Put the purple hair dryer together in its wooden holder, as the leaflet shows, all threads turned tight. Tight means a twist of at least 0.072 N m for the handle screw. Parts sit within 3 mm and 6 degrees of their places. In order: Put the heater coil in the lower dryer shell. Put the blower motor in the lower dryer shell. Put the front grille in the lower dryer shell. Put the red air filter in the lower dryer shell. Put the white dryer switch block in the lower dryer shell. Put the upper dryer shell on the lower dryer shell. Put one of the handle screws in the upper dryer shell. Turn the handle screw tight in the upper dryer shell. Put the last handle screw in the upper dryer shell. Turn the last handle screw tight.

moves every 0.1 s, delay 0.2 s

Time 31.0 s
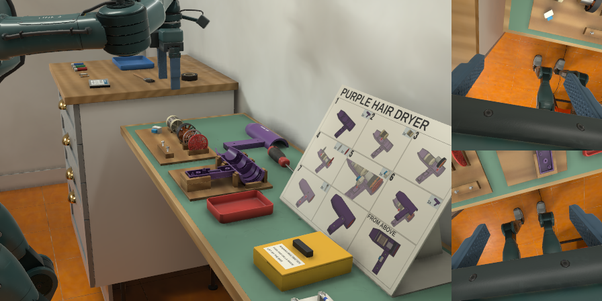C520 R468579574500600500533500406110e457536501 L428563675500600500534500406110e353505677

hold
B504499500
B513496500
B526493500
B539490500
B549487500
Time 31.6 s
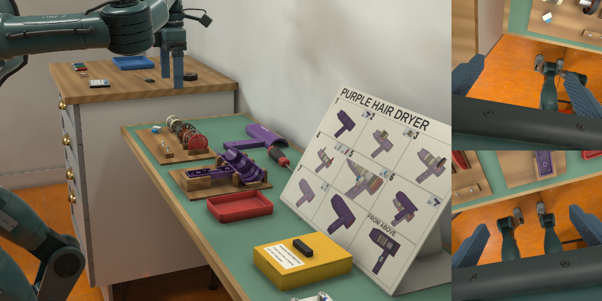C520 R474578574500600500533500406110e463536501 L433563675500600500534500406110e359505677

B555485499
B559484499
B560484500
B556485500
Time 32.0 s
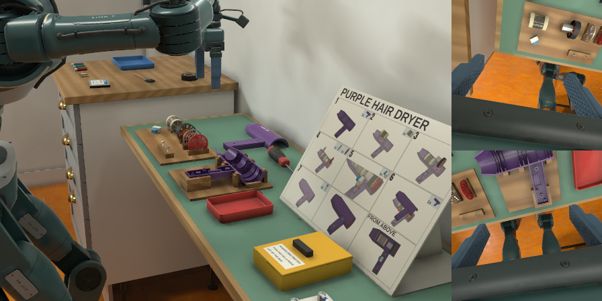C520 R495579576500600500533500406110e480536503 L454563677500600500534500406110e376505679

B549487500
B541489500
B529492500
B517495500
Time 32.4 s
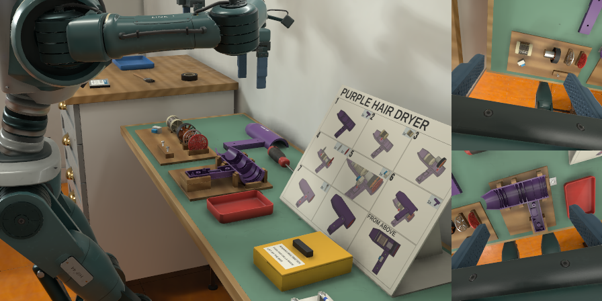C520 R522579578500600500533500406110e510536505 L482563679500600500534500406110e406505681

hold
hold
hold
hold
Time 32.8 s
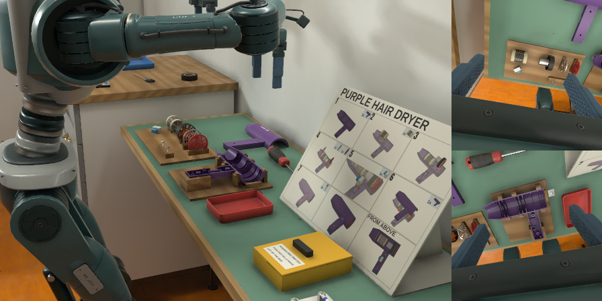C520 R526579578500600500533500406110e514536505 L486563679500600500534500406110e411505681

hold
hold
hold
L499500501
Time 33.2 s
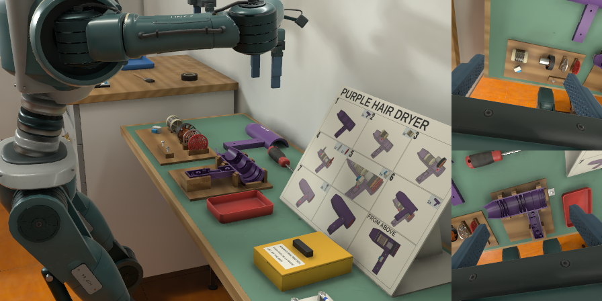C520 R526579578500600500533500406110e514536505 L486563679500600500534500406110e410505681

L497501505501499500500
L490503512502497500500
L481505522502495501500
L472509530503493501500
L465514534504491501500e469511507
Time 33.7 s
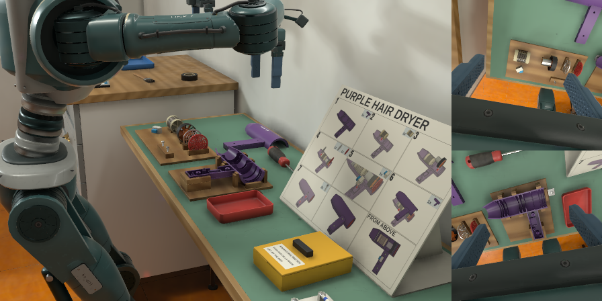C520 R526579578500600500533500406110e514536505 L484564682500600501536501407110e408506682

L459520535503490502500e466515507
L456526532503490502500e464524508
L455535527502491503500e465533508
L457543518500492503500e467538506
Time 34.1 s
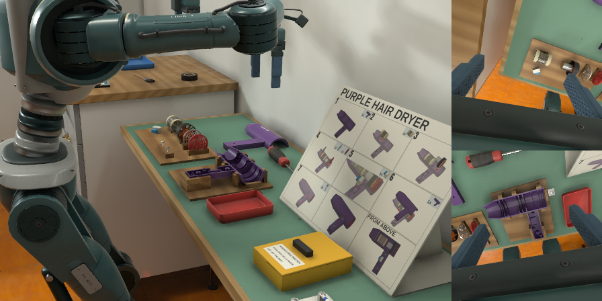C520 R526579578500600500533500406110e514536505 L469570696498600506548506412110e396511685

L464549507499494503500e472545505
L475551495498498502500e479549503
L485553485497500502500e485550501
Re500500499 L496552475497503501500e495552499
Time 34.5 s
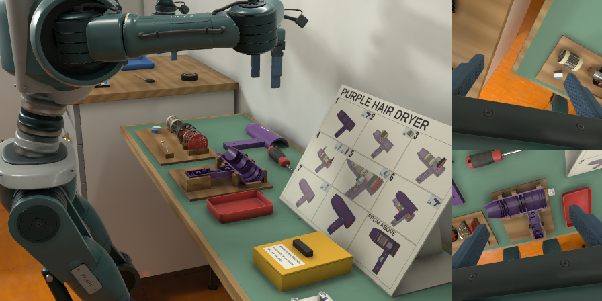C520 R526579578500600500533500406110e514536505 L450590704493600505558508419110e379534689

L507547468497506500500e504550498
L516540463497508498500
L521532462498509497500
L523525462499509497500e517536495
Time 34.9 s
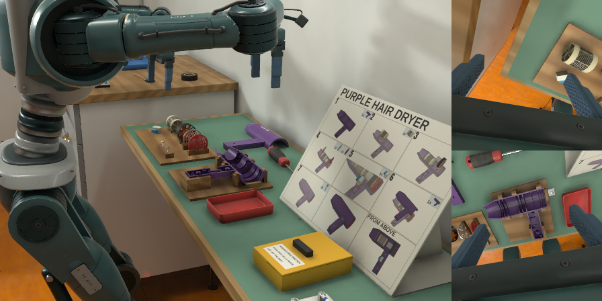C520 R526579578500600500533500406110e514536505 L449610695493600501554505416110e378551688

L523516467499508497500e518526496
L520511472500507497500e515520496
L515507479500506497500
L509504488500503498500
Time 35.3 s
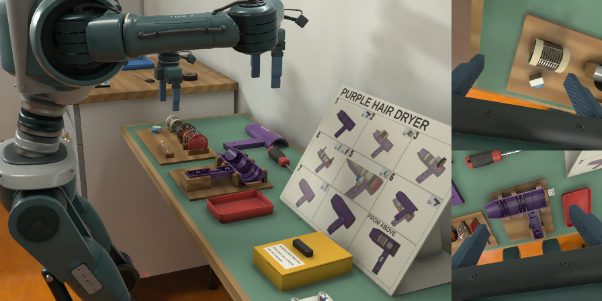C520 R526579578500600500533500406110e514536505 L459621678497600500541501409110e387569686

L504501495500501499500
L501500498
hold
hold
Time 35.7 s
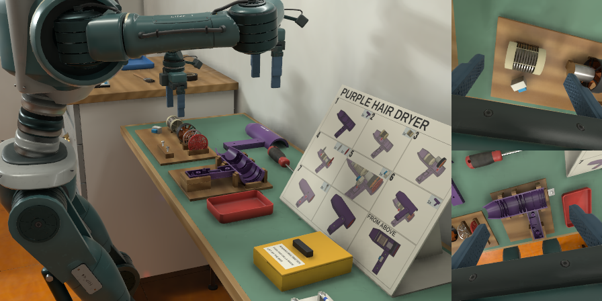C520 R526579578500600500533500406110e514536505 L463623673500600500537500407110e389572685

hold
hold
hold
L499500501
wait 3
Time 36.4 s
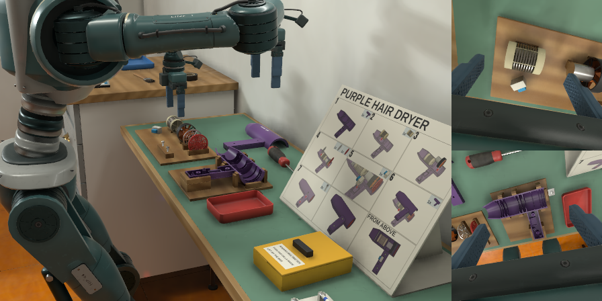C520 R526579578500600500533500406110e514536505 L462623673500600500537500407110e389571685

L500506500500500500466
L499513501
L499518501499501500500
L499518501
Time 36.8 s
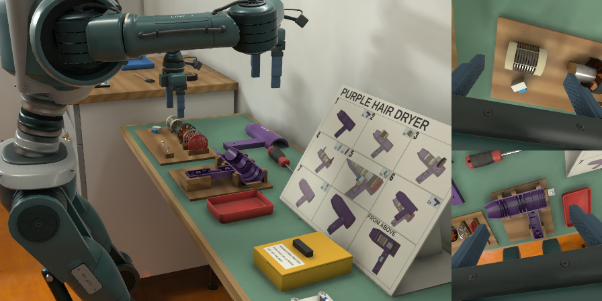C520 R526579578500600500533500406110e514536505 L462626673500600500537500407100e388572684

L499514501500500499500
L500509500500500499468
L500505500
hold
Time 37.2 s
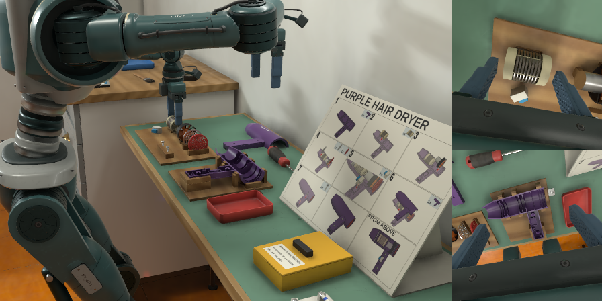C520 R526579578500600500533500406110e514536505 L462631673501600499537499407072e388573684

hold
R498500491 L500491500
R496500481 L502481497
R493500468 L507470488
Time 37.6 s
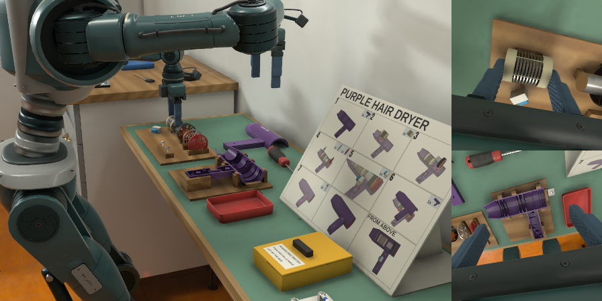C520 R526579577500600500533500406110e514536504 L462631673501600499536499407057e387573684

R491500458 L513466477
R490501452 L519469466
R490501451 L522477458e539510496
R490500450 L525483455e544501498
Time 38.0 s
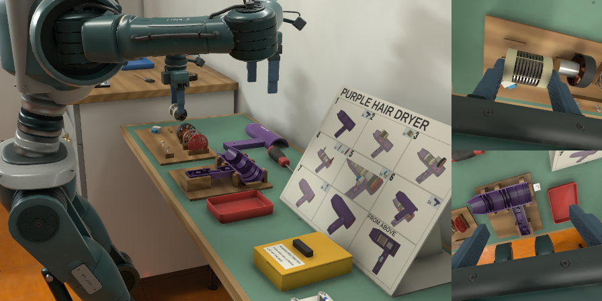C520 R522579560500600500533500406110e512537487 L467618664501600499536499407057e395576683

R489500450 L525487455e545497497
R489500450 L525491453e546496494
R489500450 L525494453500501500500e547493491
R489500450 L526496452e548489489
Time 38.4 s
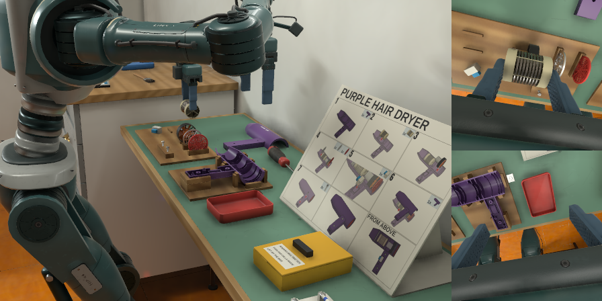C520 R518579541500600500533500406110e506538471 L476612647500600500536500407057e410576682

R489501449 L526497452e548488485
R489500449 L526499452e546489481
R489500450500500500500 L525501453499501499500e543493476
R490500451 L525503453e540499471
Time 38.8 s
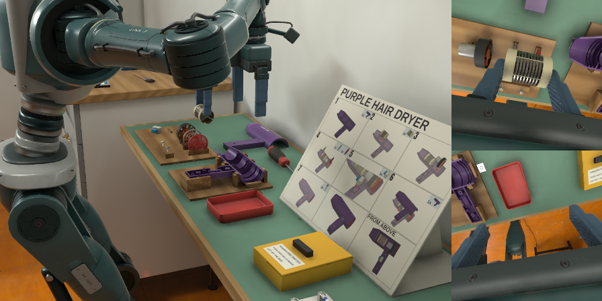C520 R513579519500600500533500406110e492539451 L488611626500600500536500407057e432572677

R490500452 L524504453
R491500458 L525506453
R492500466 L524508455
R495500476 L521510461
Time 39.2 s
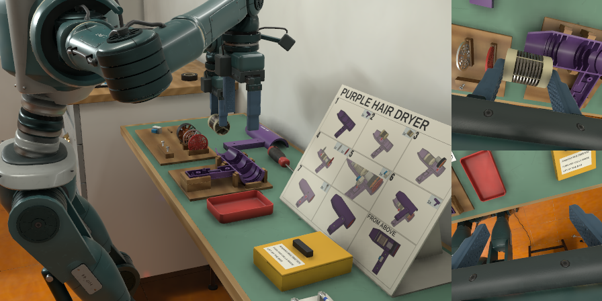C520 R508579497500600500533500406110e471540436 L498612606500600500535500406057e450571664

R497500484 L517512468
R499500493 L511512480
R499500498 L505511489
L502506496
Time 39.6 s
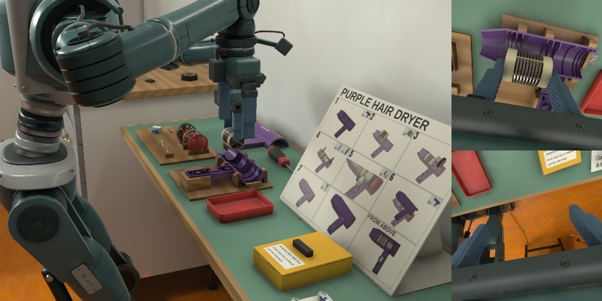C520 R506579488500600500533500406110e459540432 L507617590500600500535500406057e460573649

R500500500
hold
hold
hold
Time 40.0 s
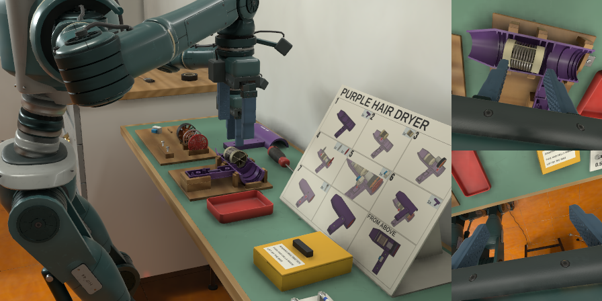C520 R506579488500600500533500406110e459540431 L508619588501600500535499406050e461574646

L500500500
hold
L500500500500500500519
hold
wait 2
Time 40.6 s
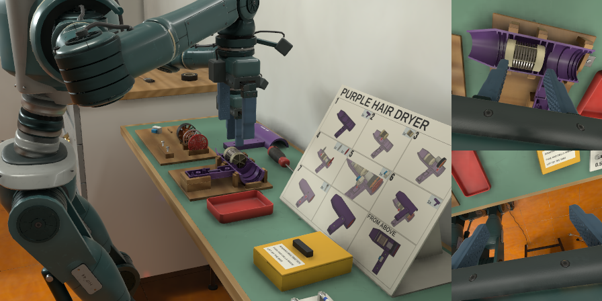C520 R506579488500600500533500406110e459540432 L508619588501600500535499406056e461574646

hold
hold
L500504501
L500510503501499501500
L500516503501498501500
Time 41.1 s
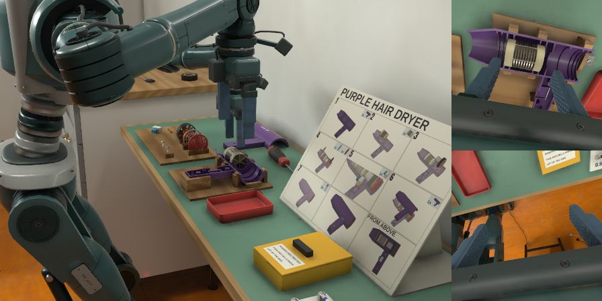C520 R506579488500600500533500406110e459540432 L508619588501600499535499406069e461574646

L500519502
L500518501500499500500
L501513501
L500508500
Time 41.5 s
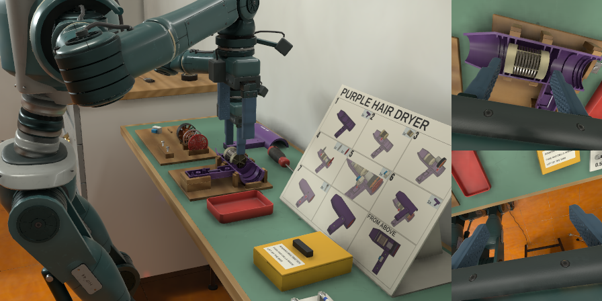C520 R506579488500600500533500406110e459540432 L508626589500600500537500407069e460577646

L500503500
hold
L500500500500500500481
hold
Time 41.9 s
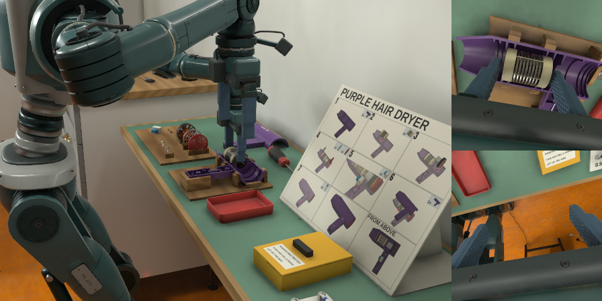C520 R506579488500600500533500406110e459540432 L508629589500600500537500407069e459578645

hold
hold
hold
hold
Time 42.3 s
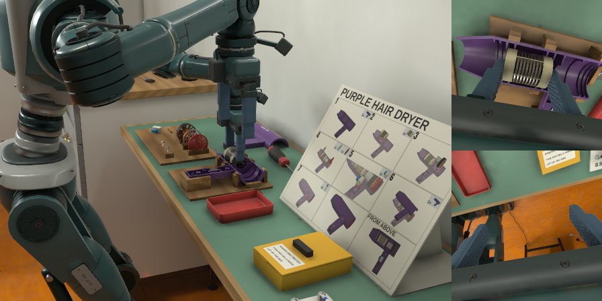C520 R506579488500600500533500406110e459540432 L508629589500600500537500407057e459578645

L500501500
hold
hold
L500501500500500500511
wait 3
L500495500
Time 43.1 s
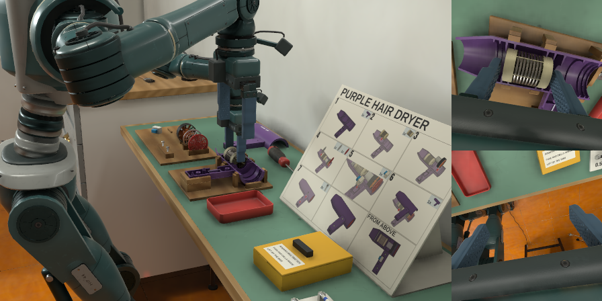C520 R506579488500600500533500406110e459540432 L508630589500600500537500407068e459578645

L500486500
L496479507
L489477518
L482479530500500500472
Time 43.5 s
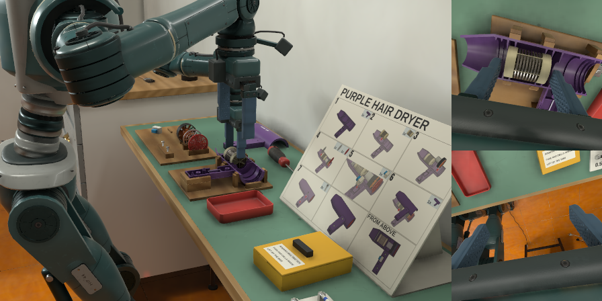C520 R506579488500600500533500406110e459540432 L508626590500600500537500407068e460577646

L476483539
L473488544500499501500e471492541
L472491546
L471493547
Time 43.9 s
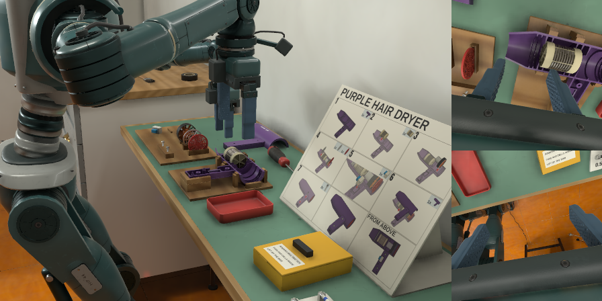C520 R506579488500600500533500406110e459540432 L498617606500600500538500407049e450574662

L471496547
L471498547
L471499547
L473502543
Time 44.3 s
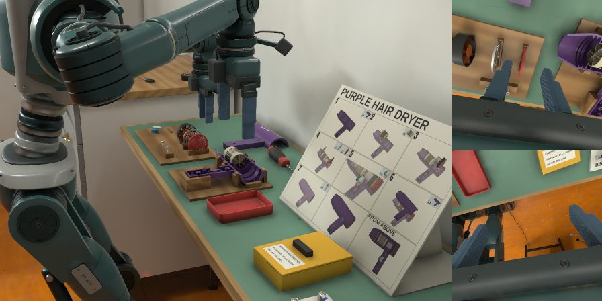C520 R506579488500600500533500406110e459540431 L486614624500600500538500408040e437571674

L476504538
L483506528
L489507518
L494506509
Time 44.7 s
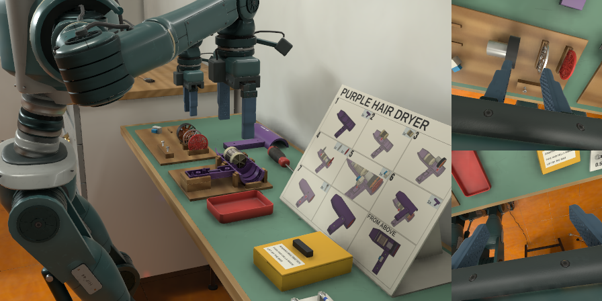C520 R506579488500600500533500406110e459540431 L475616643500600500538500408040e414566686

L498503504
hold
hold
hold
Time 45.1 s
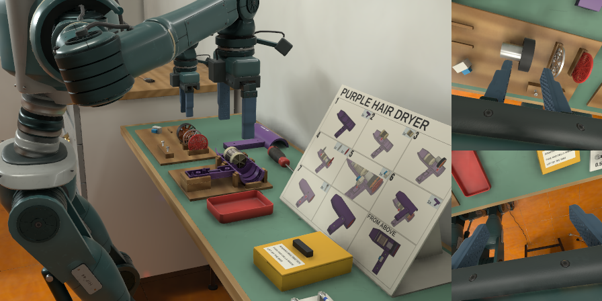C520 R506579488500600500533500406110e459540432 L473617645499600500538500408040e411565687

hold
L501500499
hold
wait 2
L499507500
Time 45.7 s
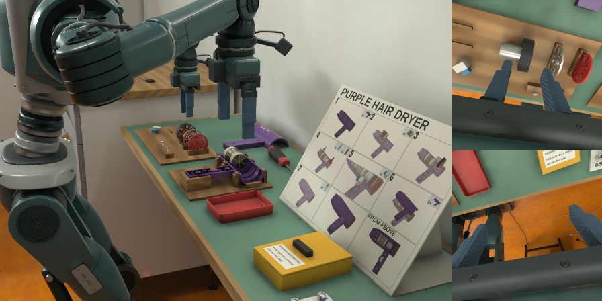C520 R506579488500600500533500406110e459540432 L473617645499600500538500408040e412565687

L498514501
L498519501
L499520500500501499500
L499516500
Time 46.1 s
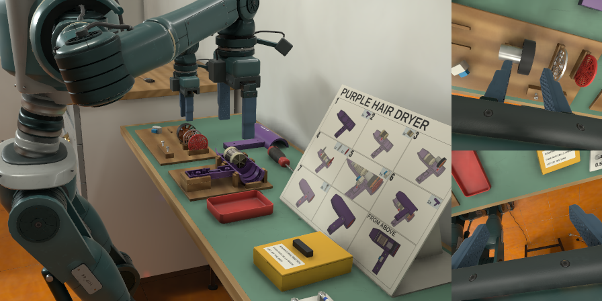C520 R506579488500600500533500406110e459540432 L473622645499600500538500408040e411567686

L500510500500500500470
L500505500
hold
L500501500
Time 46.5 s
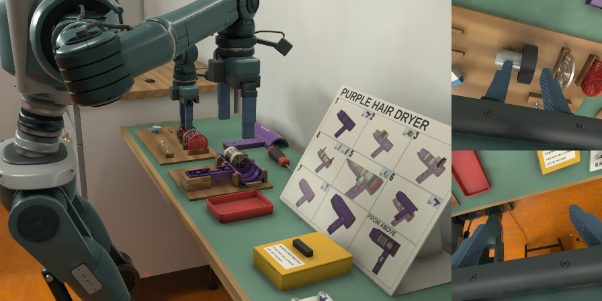C520 R506579488500600500533500406110e459540432 L473627645500600500538500407034e410568686

Le502496501
hold
hold
L500500500500500500492
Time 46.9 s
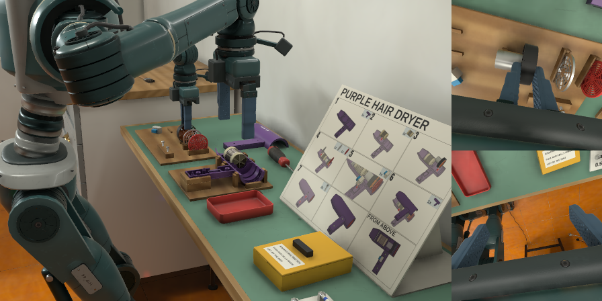C520 R506579488500600500533500406110e459540432 L473628645500600500538500407017e411567686

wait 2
L500492500
L501481499
L505469492
L509463484
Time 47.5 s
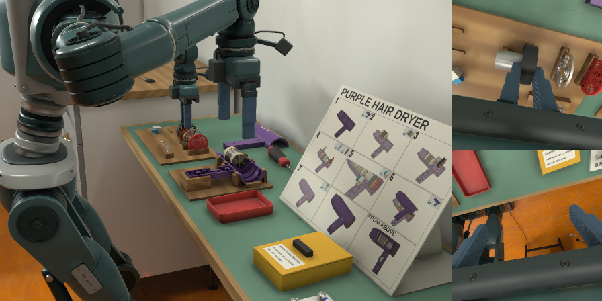C520 R506579488500600500533500406110e459540432 L473624645500600500538500407017e411566686

L516465474
L520472465500500500500
L523479460
L525485457e548496479
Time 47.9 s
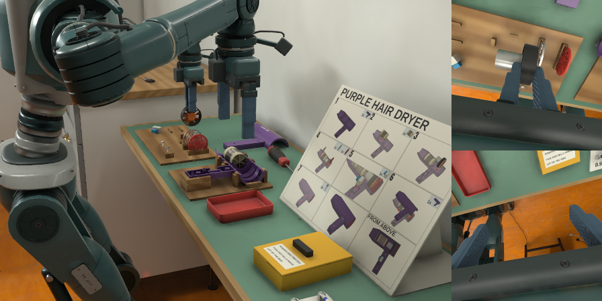C520 R506579488500600500533500406110e459540432 L479609634500600500538500407017e424566683

L525490456e547491477
L526492455e545488474
L526496455e542490470
L525499456e537494468
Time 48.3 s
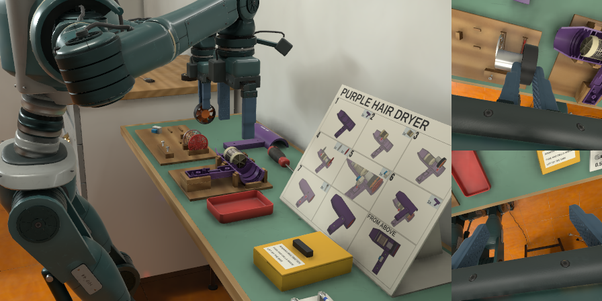C520 R506579488500600500533500406110e459540432 L490604615499600501538501407017e445563672

L525502455e534499464
L525504456e530501462
L526506456e527501459
L525509457e523503458
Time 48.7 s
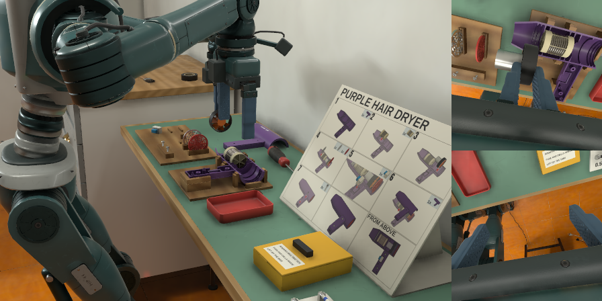C520 R506579488500600500533500406110e459540432 L501605596499600501538501407017e460562656

L524514457e520503457
L523517460499500500500
L519519468
L513521477
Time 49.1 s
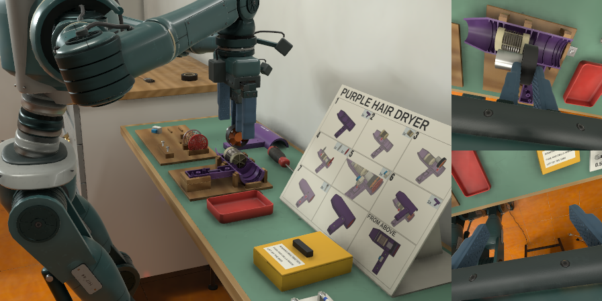C520 R506579488500600500533500406110e459540432 L512611577499600501538501408017e469563637

L508518487
L503514494
L501507499
hold
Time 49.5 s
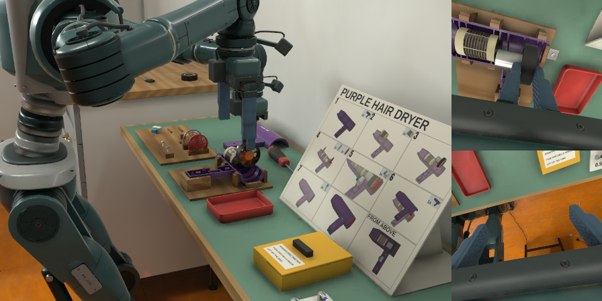C520 R506579488500600500533500406110e459540432 L516618571499600500538500408017e471565630

L500500500
L500500500
hold
L499504500
L499508500
L499510500
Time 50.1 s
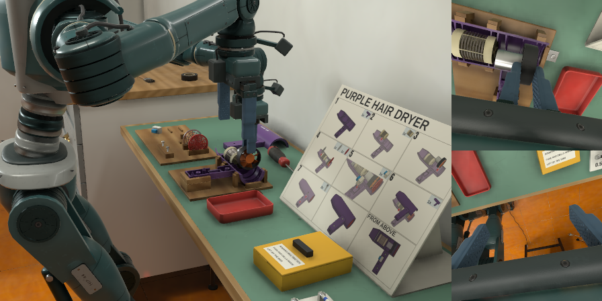C520 R506579488500600500533500406110e459540432 L516619570499600500538500408017e470566629

L499510500500501500500
L499510500
L500510500
L500508500
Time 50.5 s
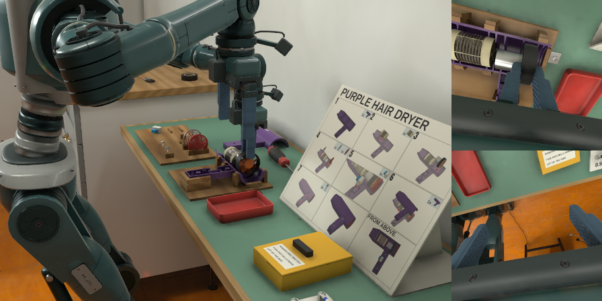C520 R506579488500600500533500406110e459540432 L516623570499600500537500407017e470569629

L500505500
hold
hold
hold
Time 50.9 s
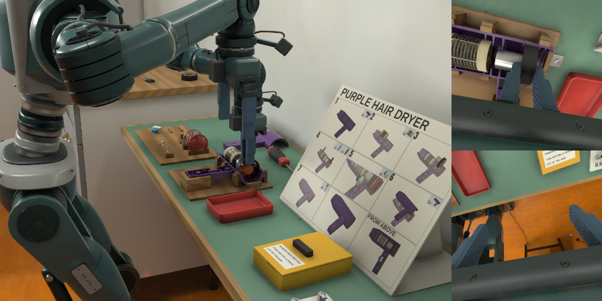C520 R506579488500600500533500406110e459540432 L516626571499600500537500407017e469570629

L500501500500500500510
L500501500500500500509
hold
hold
L500495500
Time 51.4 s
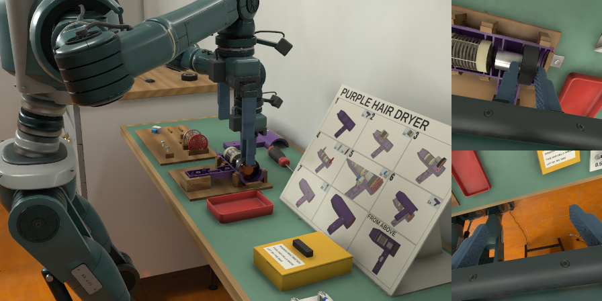C520 R506579488500600500533500406110e459540432 L516627571499600500537500407026e469570629

L500488501
L496482507
L489480518e498491523
L483482529500499500504
